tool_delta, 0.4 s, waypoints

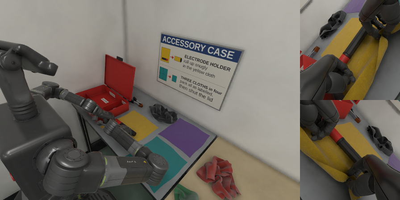R -140 744 654, 0 100 0, 43 0 90, 0, tips 14 47 121, 22 53 125, 4 57 125, -13 51 122, -28 53 109. L -250 744 762, -1 100 0, -91 0 -41, 0, tips 13 -66 112, 20 -49 122, 3 -51 122, -13 -56 123, -30 -61 112. Base. Camera 1559, 3 55 83, 100 -5 0

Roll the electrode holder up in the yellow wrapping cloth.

R500500500t506527484i497483492m500490495r500501500l500501500 L499501486500500505570t502562512i501459503m501461503r501465499l502470497 B500500500
